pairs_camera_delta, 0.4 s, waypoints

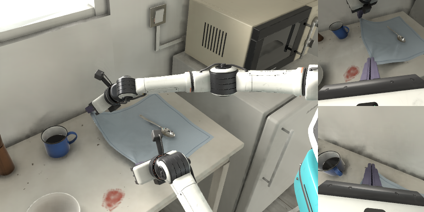R -258 10 1175, -61 26 75, 57 -52 64, 1. L -58 189 980, -36 17 92, 86 -31 40, 1. Camera 1606, 3 -77 -64

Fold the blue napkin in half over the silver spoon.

R: position x=+47 y=-50 z=+6 rotation rx=-1.4 ry=+7.1 rz=+4.3 grip=-1 | L: position x=+48 y=-51 z=+4 rotation rx=+3.1 ry=+4.1 rz=+6.0 grip=-1
